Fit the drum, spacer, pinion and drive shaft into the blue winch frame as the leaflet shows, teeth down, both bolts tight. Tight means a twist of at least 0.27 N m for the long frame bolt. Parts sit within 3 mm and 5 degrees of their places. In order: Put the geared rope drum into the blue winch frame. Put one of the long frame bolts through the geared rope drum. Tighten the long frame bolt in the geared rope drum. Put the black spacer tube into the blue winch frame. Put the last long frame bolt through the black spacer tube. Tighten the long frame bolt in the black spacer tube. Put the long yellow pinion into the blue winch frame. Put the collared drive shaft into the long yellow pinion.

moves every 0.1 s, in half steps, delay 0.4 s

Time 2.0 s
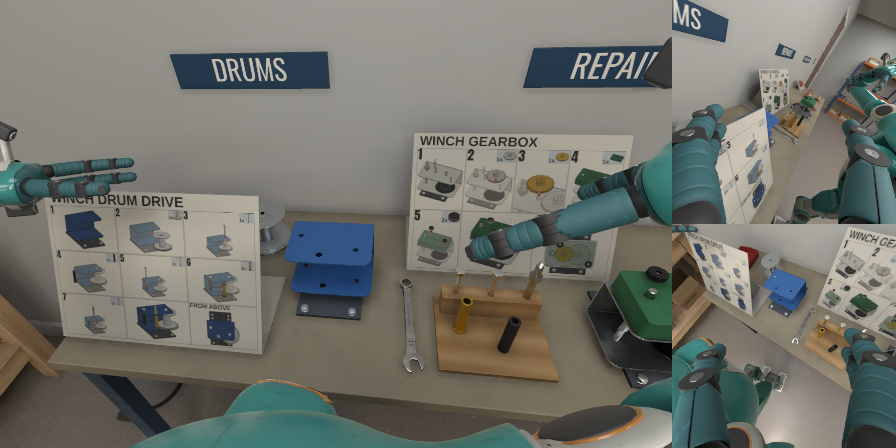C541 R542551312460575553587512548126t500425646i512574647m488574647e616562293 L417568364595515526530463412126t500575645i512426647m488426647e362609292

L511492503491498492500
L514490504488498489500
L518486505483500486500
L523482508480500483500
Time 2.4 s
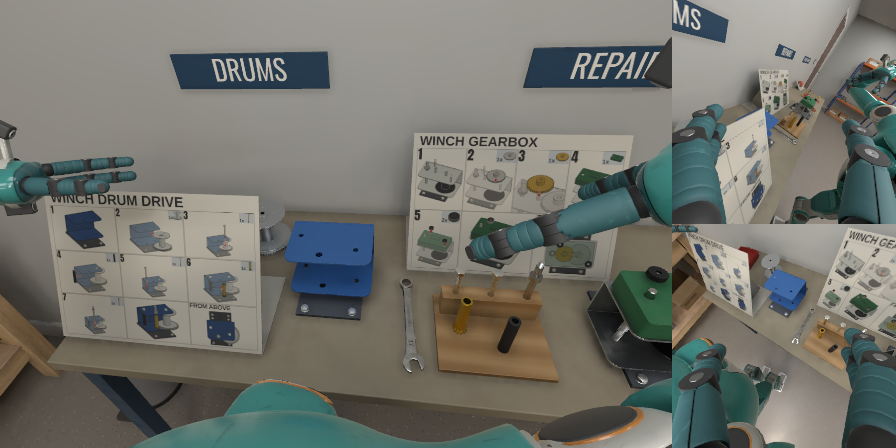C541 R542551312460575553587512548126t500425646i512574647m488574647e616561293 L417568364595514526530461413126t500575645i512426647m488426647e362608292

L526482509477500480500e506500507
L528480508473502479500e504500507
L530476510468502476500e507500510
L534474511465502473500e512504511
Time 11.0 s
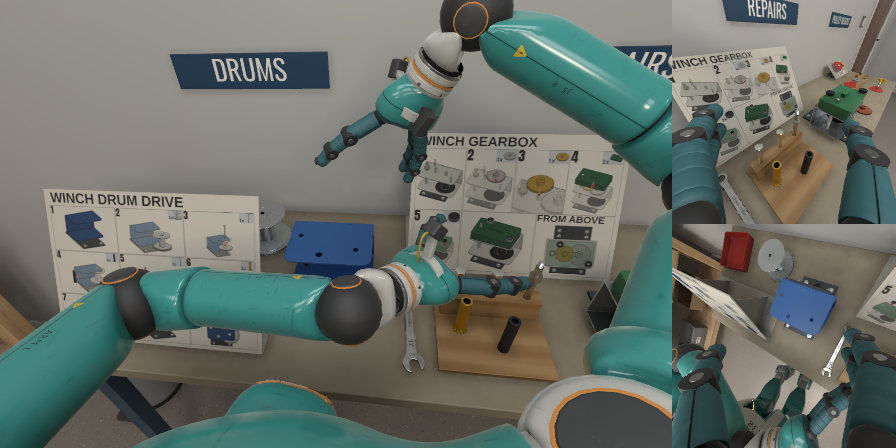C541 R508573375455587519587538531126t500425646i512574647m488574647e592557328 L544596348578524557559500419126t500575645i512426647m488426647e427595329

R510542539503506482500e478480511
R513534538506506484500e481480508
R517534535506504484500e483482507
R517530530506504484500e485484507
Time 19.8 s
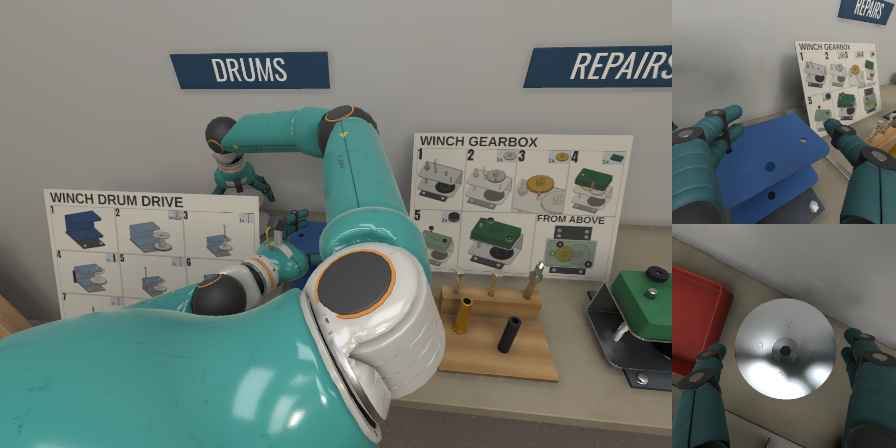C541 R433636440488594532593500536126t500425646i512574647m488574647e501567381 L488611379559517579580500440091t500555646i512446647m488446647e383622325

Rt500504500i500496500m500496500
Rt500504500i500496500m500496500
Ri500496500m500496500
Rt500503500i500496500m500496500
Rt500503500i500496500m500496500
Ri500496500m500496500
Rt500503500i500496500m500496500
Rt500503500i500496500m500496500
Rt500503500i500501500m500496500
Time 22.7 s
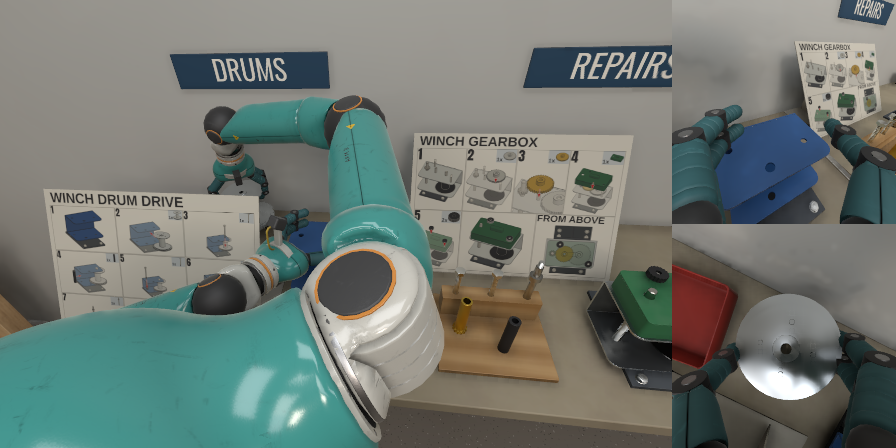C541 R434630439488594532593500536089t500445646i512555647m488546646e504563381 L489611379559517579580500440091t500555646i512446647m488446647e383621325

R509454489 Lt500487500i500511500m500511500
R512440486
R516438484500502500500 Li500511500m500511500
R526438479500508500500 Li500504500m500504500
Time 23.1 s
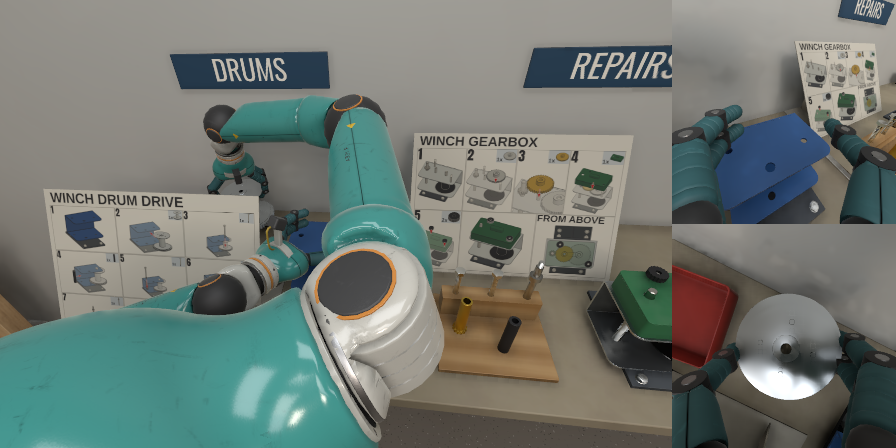C541 R434630439488594532593500536089t500445646i512555647m488546646e504563381 L488611379559518579580500440091t500555646i512447647m488447647e383622325

R537438473500514502500 Lt500497500i500505500m500505500
R553442469498520502500 Lt500496500i500505500m500505500
R562446464498524502500 Lt500499499i500507499m500507499
R568452462498528502500e562462478 Lt500484497i500517497m500517497
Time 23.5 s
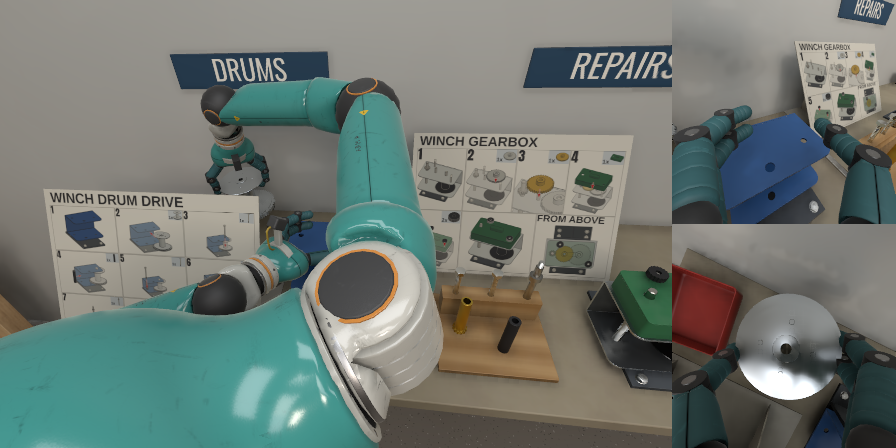C541 R437618436488594532594500535089t500445646i512555647m488546646e508557380 L488611379559517579580500440067t500542646i512458647m488458647e383622325

R570456461498530502500e561464474 Lt500493499i500505499m500505499
R572460461498530502500e561470472 Lt500501500i500497500m500496500
R574466459498530502500e563476470 Lt500507501i500492501m500492501
R574472459498530502500e561482468 Li500494501
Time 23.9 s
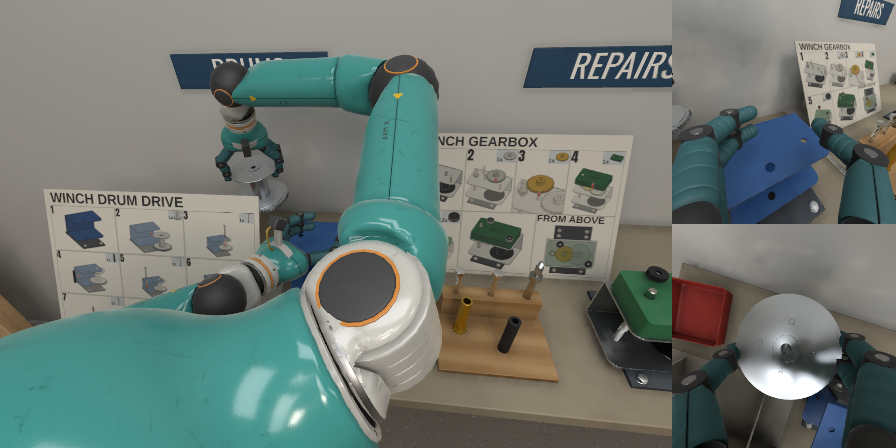C541 R449607429491594533598502520089t500445646i512555647m488546646e520549377 L489611379559517579580500440058t500539646i512464646m488464646e383622325

R576474459498532502500e560484465
R575476457500532502500e562486460
R577486454500532502500e561488456
R577494456500532502500e559492455
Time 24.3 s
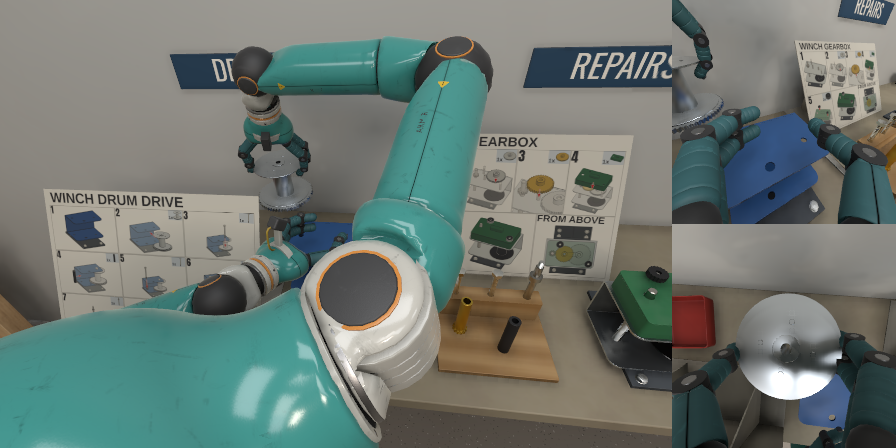C541 R465600420496594534600505497089t500445646i512555647m488546646e534543371 L488611379559518579580500440054t500537645i512465646m488465646e383622325

R576498459502530502500e557496453
R566506462502524502500e549500456
R552504465500518502500
R540500467500512502500
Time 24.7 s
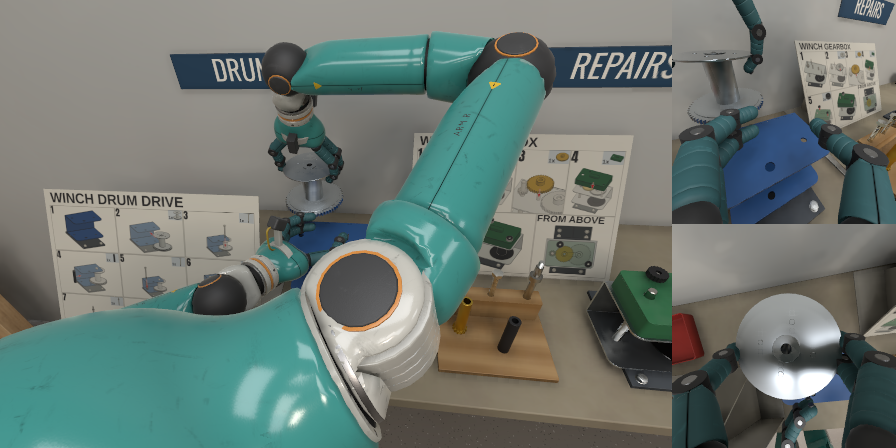C541 R483597411502594534596508472089t500445646i512555647m488547646e548540363 L489611379559517579580500440057t500538645i512464647m488464646e383622325

R530504468
R523504473
R517502478
R510498487
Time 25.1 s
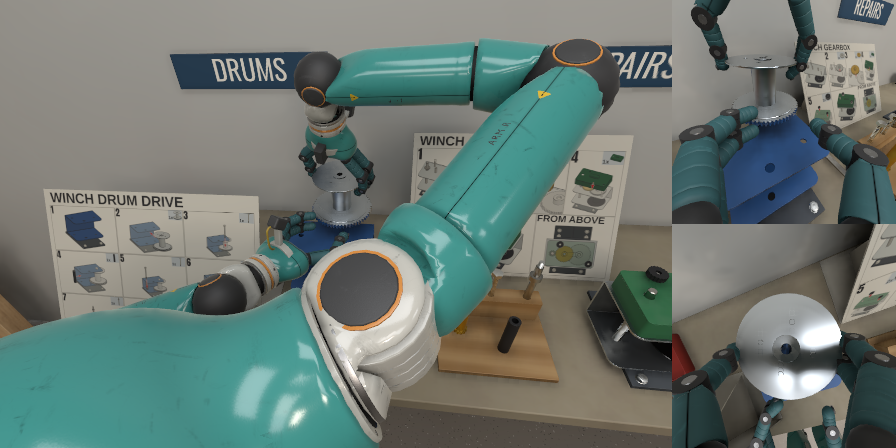C541 R496599403506594535590511457089t500445646i512555647m488547646e560540353 L489611379559517579580500440057t500538645i512464647m488464646e383621325

hold
hold
hold
L512500515
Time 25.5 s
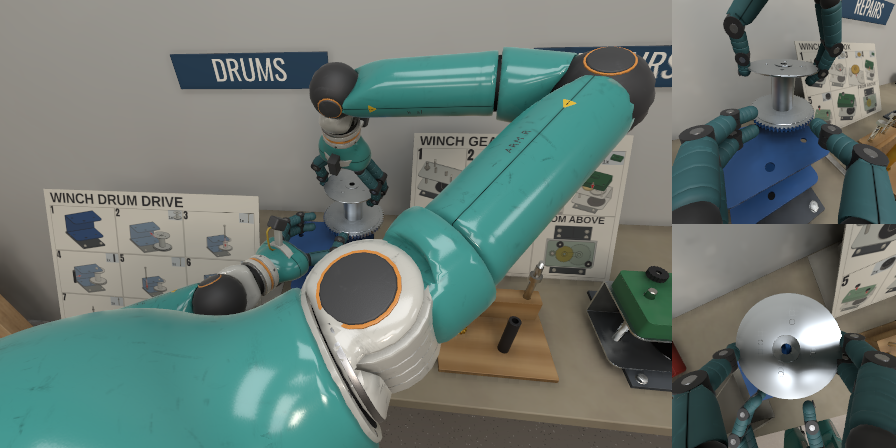C541 R501601398506594535589511456089t500445646i512555647m488547646e565541347 L489611379559518579580500440057t500538645i512464647m488464646e383622325

L524500529e528504501
R500494498 L531502539e540508495
L533502542e540500501
L531500541e535488510
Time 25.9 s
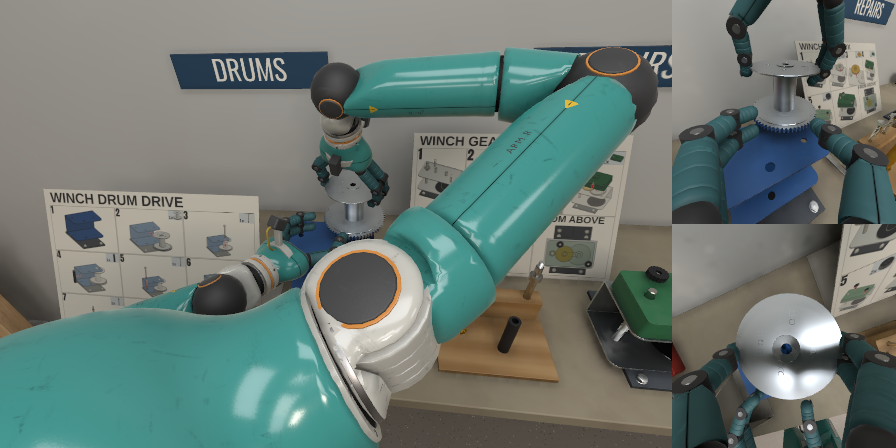C541 R501601398506594535589511456089t500445646i512555647m488547646e565541346 L489611380559518579580500440057t500538645i512464647m488464646e383622325

L526500535e530486513
L522500530e526486511
L519500524e521488508
L516500518e517490506
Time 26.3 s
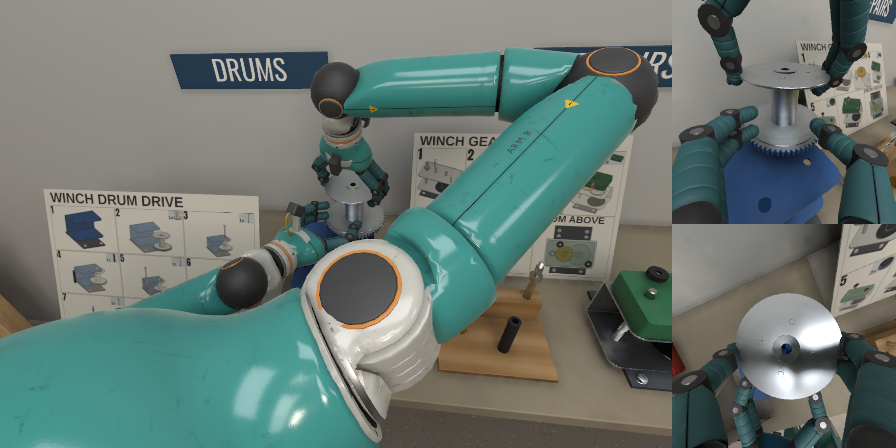C541 R501601398506594535589511456089t500445646i512555647m488547646e565541346 L496611389559518579580500440057t500538645i512464647m488464646e390622325

L512500515e515492506
L507500509e508494503
Le504498502
hold
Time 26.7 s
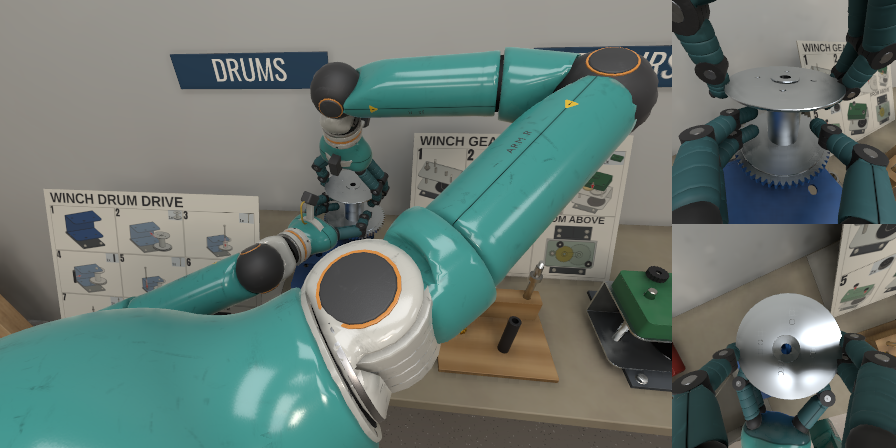C541 R501601398506594535589511456089t500445646i512555647m488547646e565541346 L501612395559518579580500440057t500538645i512464647m488464646e396619327

hold
hold
hold
Lt500495500i500505500m500505500
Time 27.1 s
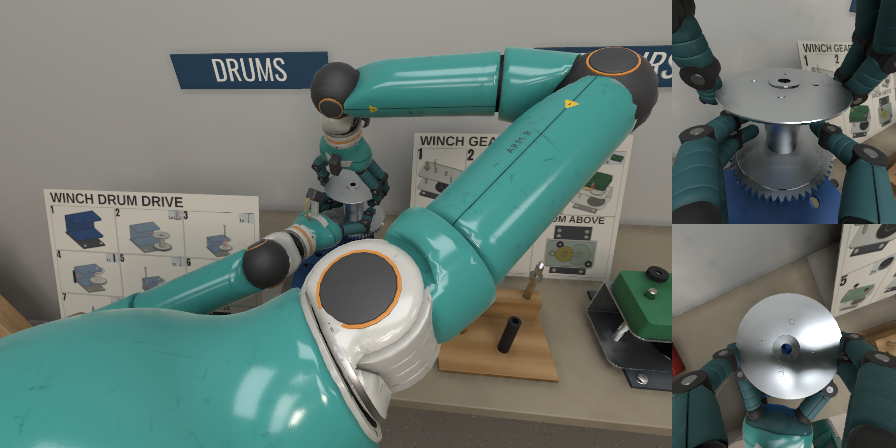C541 R501601398506594535589511456089t500445646i512555647m488547646e565541346 L502612397559518579580500440057t500538645i512464647m488464646e398617328

hold
Lt500495500i500505500
Lt500495500i500505500m500504500
Lt500495500i500505500m500504500
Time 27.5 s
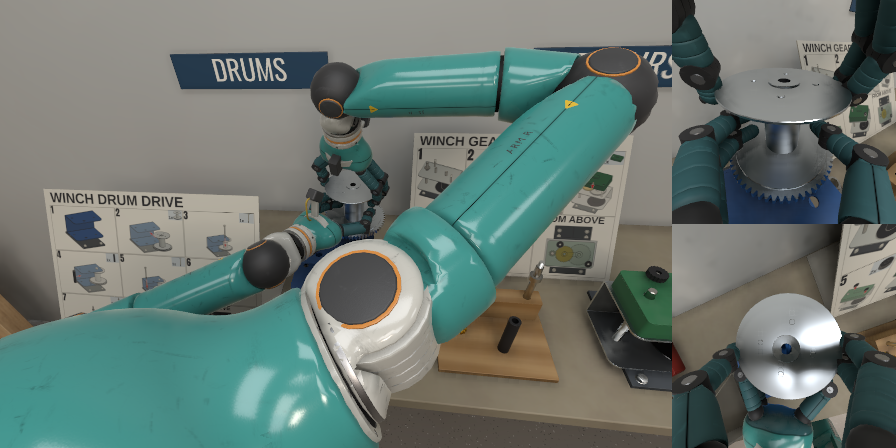C541 R501601398506594535589511456089t500445646i512555647m488547646e565541346 L502612397559518579580500440057t500538645i512464647m488464646e398618328

Lt500495500i500505500m500504500
Lt500495500i500505500m500504500
Lt500495500i500501500m500504500
Lt500495500m500504500
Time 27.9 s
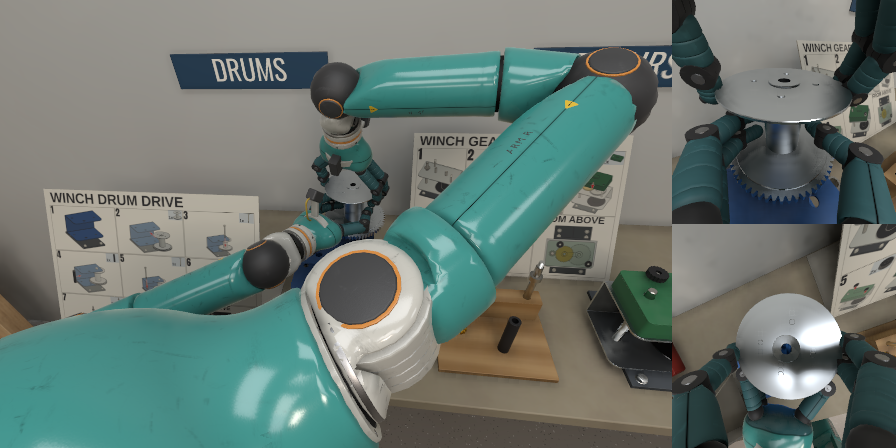C541 R501601398506594535589511456089t500445646i512555647m488547646e565541346 L502612397559518579580500440045t500531645i512470647m488469646e398618328

Lt500499499i500502499m500500501
Lt500485495i500514496m500511497
Lt500471487i500526492m500523492
Lt500461479i500533487m500531487
hold
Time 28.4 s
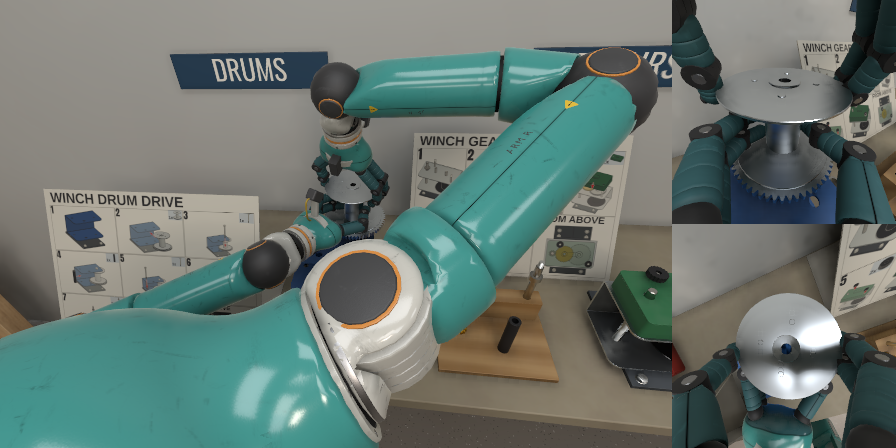C541 R501601398506594535589511456089t500445646i512555647m488547646e565541346 L502612397559518579580500440036t500526646i512472647m488473647e398618328

Li500532487m500530488
hold
Lm500531488
hold
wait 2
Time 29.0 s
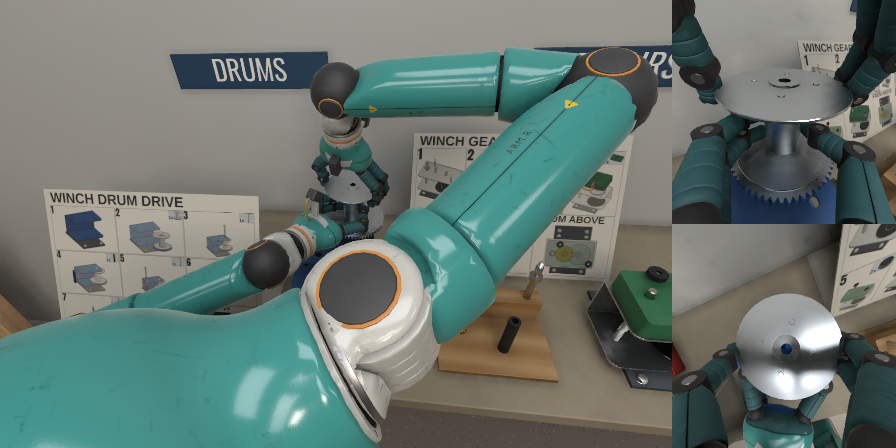C541 R501601398506594535589511456089t500445646i512555647m488547646e565541346 L502612397559518579580500440032t500524645i512474646m488475646e398618328

Rt500544492i500467498m500474499
L498498498
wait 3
R500500500t500523500i500483501m500487501
Rt500500501i500500501m500500501
Rt500499500i500501500m500501500
Rt500499500i500502500m500502500
Rt500498500i500502500m500502500
Rt500494499i500507500m500511500
Rt500486499i500517500m500521500
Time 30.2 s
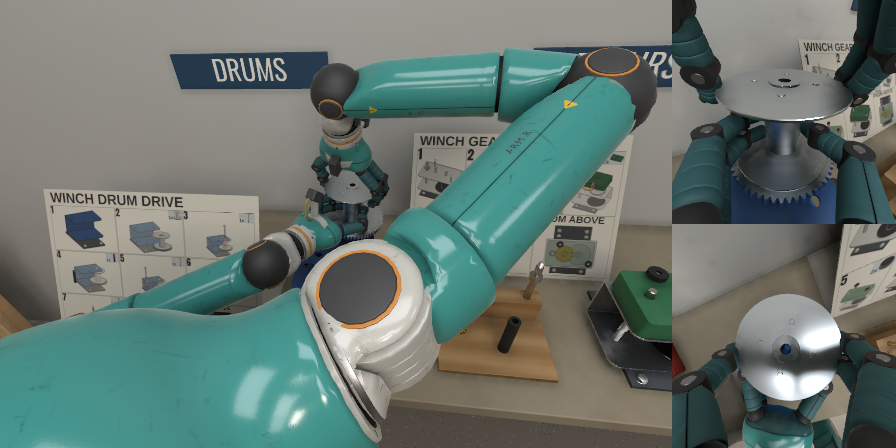C541 R501601398506594535589511456092t500443646i512556647m488548646e565541347 L502612397559518579580500440032t500524645i512474646m488475646e398618328

Rm500523498
Rt500493500i500507499m500512499 L500494498
Rt500499500i500497500m500502500
Ri500495500m500497501
